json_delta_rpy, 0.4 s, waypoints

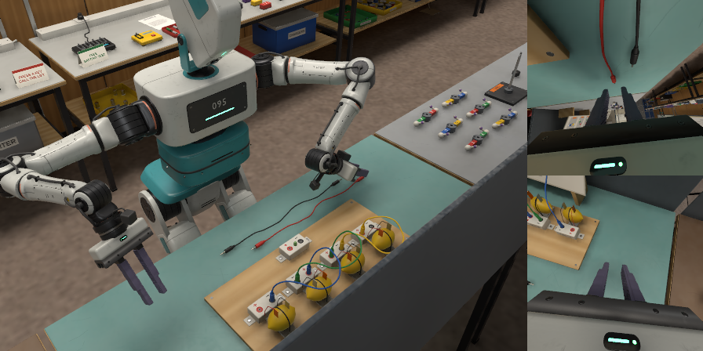R 452 -417 153, 55 11 -83, 19 -98 0, 30. L 373 386 47, -2 82 -58, -100 -2 0, 30. Base. Camera 1144 -640 1035, -61 49 -63, 64 77 -2

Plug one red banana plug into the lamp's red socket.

{"right": {"position": {"x": 0.1, "y": 0.1, "z": 0.1}}, "left": {"position": {"x": -0.1, "y": -0.6, "z": -29.0}, "rotation": {"roll": -0.1, "pitch": 0.0, "yaw": 0.0}}, "base": {"forward": 0.1, "left": 0.0, "turn_left": 0.0}}
